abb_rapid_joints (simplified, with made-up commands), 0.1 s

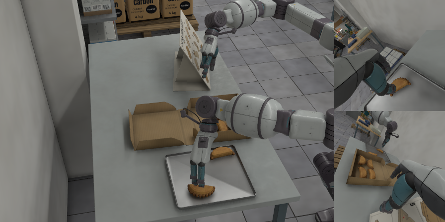R joints 133 78 -92 104 122 -53 -40, 712 -363 143, 13 19 -97, 53 82 22, 67, tips 21 -1 153, 22 118 154, 9 54 93. L joints 143 33 -111 81 72 -96 112, 905 266 104, -1 1 -100, -38 -92 -1, 50, tips 22 -23 153, 30 -93 154, 6 -93 154. Torso joints 288. Base. Camera 1153 1310 1195, -11 -79 -60, -98 17 -5
T_ROB_R: MoveAbsJ [133.4,78.1,-91.7,104.1,122.1,-53.3,-39.5], v10, fine, tool0;
T_ROB_R: g_MoveTo 67.0;
T_ROB_R: Set_thumb [21.3,-1.4,153.0];
T_ROB_R: Set_index [21.6,117.8,154.2];
T_ROB_R: Set_middle [8.6,54.3,92.7];
T_ROB_L: MoveAbsJ [142.7,33.0,-111.2,80.8,71.7,-95.8,112.4], v10, fine, tool0;
T_ROB_L: g_MoveTo 50.1;
T_ROB_L: Set_thumb [21.5,-22.6,153.2];
T_ROB_L: Set_index [29.6,-93.0,154.4];
T_ROB_L: Set_middle [5.9,-93.2,154.0];
Set_torso [288.3];
Set_base [0.0,0.0,0.0];

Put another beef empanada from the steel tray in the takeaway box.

T_ROB_R: MoveAbsJ [133.3,77.9,-91.7,104.0,122.1,-53.2,-39.6], v10, fine, tool0;
T_ROB_R: g_MoveTo 67.1;
T_ROB_R: Set_thumb [22.1,-1.9,152.9];
T_ROB_R: Set_index [21.6,117.6,154.3];
T_ROB_R: Set_middle [8.7,54.3,93.1];
T_ROB_L: MoveAbsJ [141.1,32.7,-112.8,80.8,71.9,-94.1,115.3], v150, fine, tool0;
T_ROB_L: g_MoveTo 50.0;
T_ROB_L: Set_thumb [21.8,-22.5,153.7];
T_ROB_L: Set_index [29.6,-92.7,155.1];
T_ROB_L: Set_middle [5.9,-93.8,154.3];
Set_torso [289.1];
